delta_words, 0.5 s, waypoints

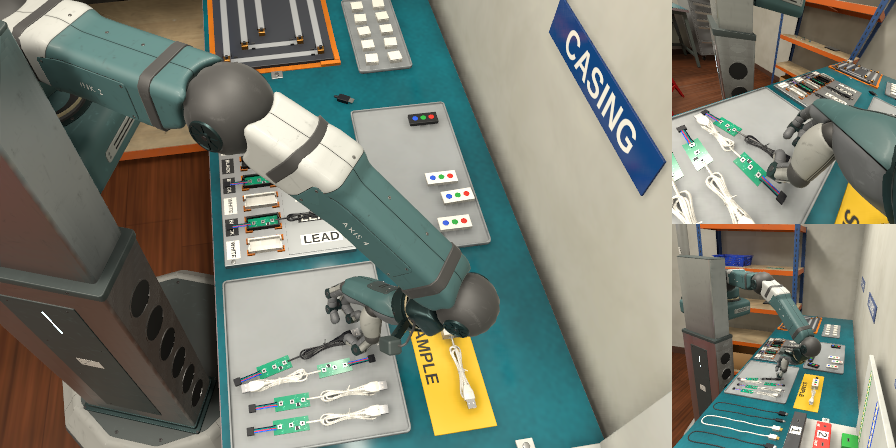R 0 815 365, -40 89 -24, -51 0 86, 12, tips 18 28 106, 18 66 108, 6 44 73. Base. Camera 846, -1 82 57, 100 1 0

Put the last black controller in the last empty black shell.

R right 2 down 18 near 1 tipaway 0 open 1t500500500i500500500m500500501 B500500500
